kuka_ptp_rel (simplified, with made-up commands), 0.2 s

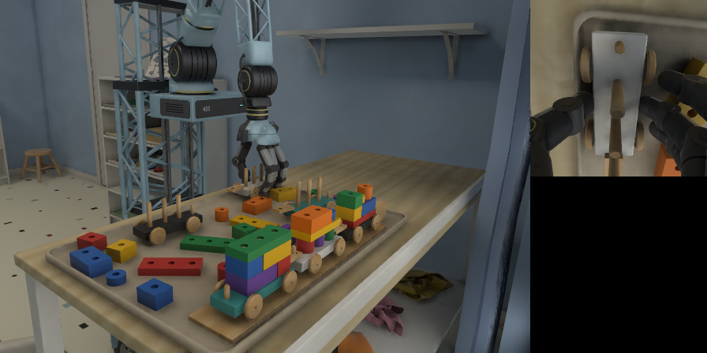R joints 23 32 1 139 -2 9 -19, 453 -156 44, 1 0 -100, 100 -2 1, 43, tips 0 -37 176, 30 48 178, 0 29 179, -30 48 178. Torso joints 485. Base. Camera 1096 -1063 357, -54 80 -26, 82 57 2

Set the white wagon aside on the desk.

PTP_REL {A1 -0.02, A2 -0.64, A3 0.03, A4 0.16, A5 0.02, A6 0.47, A7 0.02}
GRIP(28.2)
